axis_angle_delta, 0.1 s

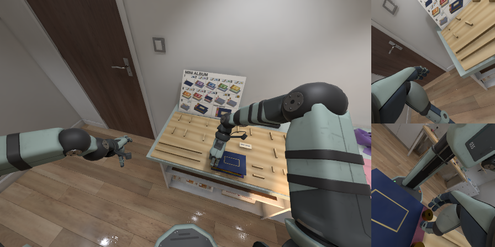R 421 -168 71, -1 0 -100, -82 57 1, 34, tips 12 16 104, 20 62 105, 5 63 105, -9 34 55. L 458 247 117, -1 1 -100, -100 -1 1, 81, tips 13 25 94, 18 -104 95, 4 -105 96, -11 -105 93. Base. Camera 136 -4 615, 70 -4 -71, -6 -100 0

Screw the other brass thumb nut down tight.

right position: -0.1 0.0 -0.1; rotation: 0.00 0.00 1.00 26.2; gripper: 3.4; thumb: 0.0 0.0 0.0; index: 0.0 -0.1 0.0; middle: 0.0 0.1 0.0; ring: 0.0 0.0 0.0
left position: 0.0 0.0 0.0; thumb: 0.0 0.1 0.0; index: 0.0 0.1 0.0; middle: 0.0 0.0 0.0; ring: 0.0 0.1 0.1
base: 0.0 0.0 0.0
